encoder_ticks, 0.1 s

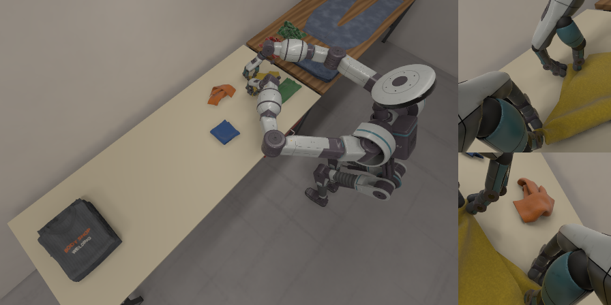R joints 120 14 -86 48 101 -58 -30, 989 31 823, -2 -3 -100, 51 86 -3, 17, tips 22 40 153, 29 78 155, 6 77 155. L joints 126 44 -94 100 55 -66 64, 864 157 854, 3 1 -100, -100 0 -3, 1, tips 22 -49 151, 29 -71 154, 6 -70 153. Torso joints 296. Base. Camera 270 1105 2178, 27 -33 -90, -74 -68 2
3413,2205,1074,2594,3196,1393,1706,17,22,40,153,29,78,155,6,77,155,3479,2552,976,3184,2674,1293,2777,1,22,-49,151,29,-71,154,6,-70,153,296,0,0,2048

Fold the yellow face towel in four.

3411,2214,1075,2607,3194,1396,1709,7,22,47,151,29,71,153,6,73,153,3479,2551,976,3184,2674,1293,2776,0,22,-55,149,29,-65,152,6,-69,153,296,0,0,2048
